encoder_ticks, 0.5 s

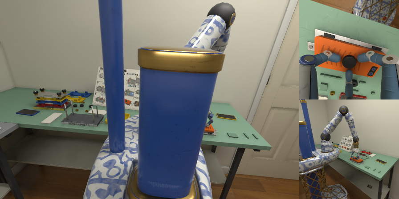R joints 52 37 15 128 -31 18 -85, 335 -219 29, 0 -1 -100, 25 97 0, 43, tips 0 -30 132, 26 14 132, -25 14 132. Torso joints 590. Base. Camera -432 30 504, 92 6 -40, 9 -100 5
2638,2468,2220,3508,1695,2251,1076,43,0,-30,132,26,14,132,-25,14,132,590,0,0,2048

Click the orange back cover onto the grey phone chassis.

2695,2403,2285,3514,1736,2319,1035,43,0,-30,133,26,15,132,-26,15,132,590,0,0,2048
